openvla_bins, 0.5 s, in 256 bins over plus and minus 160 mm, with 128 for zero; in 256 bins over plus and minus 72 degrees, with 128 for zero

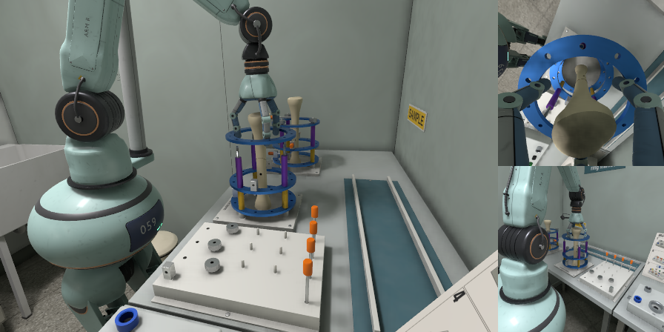R 28 -84 709, 6 94 33, 95 4 -29, 105, tips 0 -59 147, 54 31 150, -53 31 150. Base. Camera 349, -6 -94 -33

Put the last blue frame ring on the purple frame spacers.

127 135 130 128 128 127 255 128 128 128 128 129 127 128 128 128 128 128 128
